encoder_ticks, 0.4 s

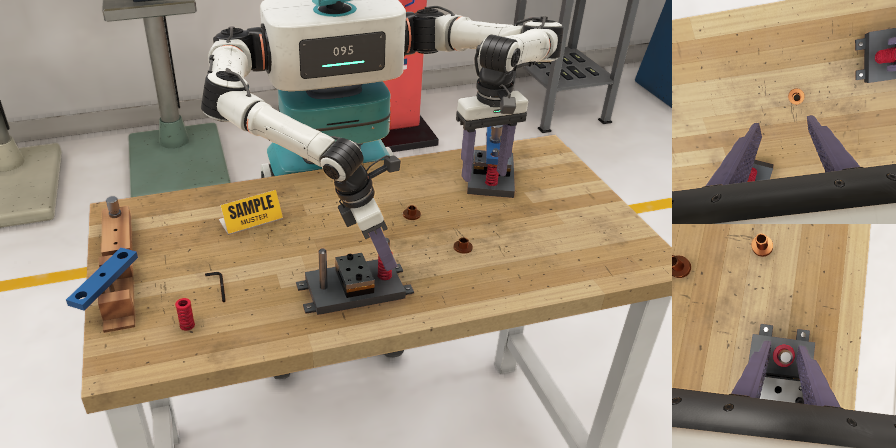R joints 98 13 -106 56 -59 70 126, 591 -23 72, 0 35 -94, 100 1 0, 38. L joints 102 37 -83 84 -82 105 -131, 510 210 188, 0 0 -100, 2 -100 0, 68. Torso joints 370. Base. Camera 1651 -368 976, -78 18 -59, 23 97 -1
3160,2198,838,2686,1376,2841,3484,38,3203,2471,1103,3003,1113,3241,561,68,370,0,0,2048

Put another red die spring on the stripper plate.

3172,2199,843,2686,1381,2853,3487,38,3203,2471,1103,3004,1113,3241,561,68,370,0,0,2048
